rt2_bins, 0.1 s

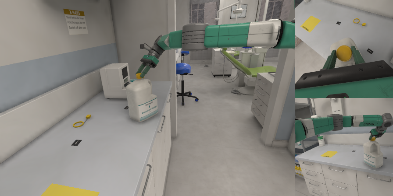R 652 -213 1170, 52 50 -69, 69 -72 0, 47. Base. Camera 374 656 1399, 25 -89 -38, -97 -24 -8

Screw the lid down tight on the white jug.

0 129 128 128 128 130 112 177 128 128 128
